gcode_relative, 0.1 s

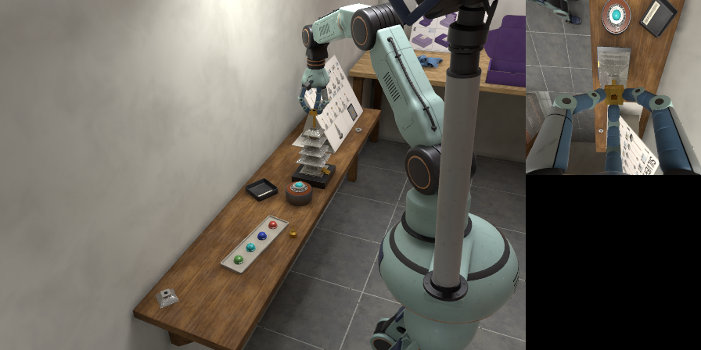R 440 -392 282, 0 3 -100, 89 -45 -1, 21, tips 0 -20 147, 19 12 147, -11 7 143. Base. Camera -67 991 961, 39 -74 -54, -90 -44 -5

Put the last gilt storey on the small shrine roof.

G91 G1 X-0.2 Y0.0 Z-5.2 A0.0 B0.0 C0.0 S5.8
